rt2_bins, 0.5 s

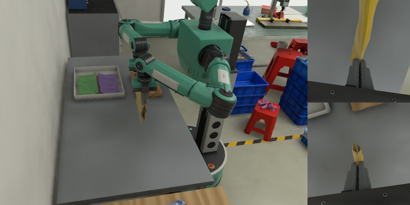R 459 147 196, -2 0 -100, -99 11 2, 3. L 475 346 196, -3 0 -100, -99 10 3, 2. Base. Camera 742 1386 938, -24 -79 -57, -97 25 6

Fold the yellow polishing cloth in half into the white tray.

0 128 127 128 128 128 128 255 128 127 128 128 128 128 250 126 85 128
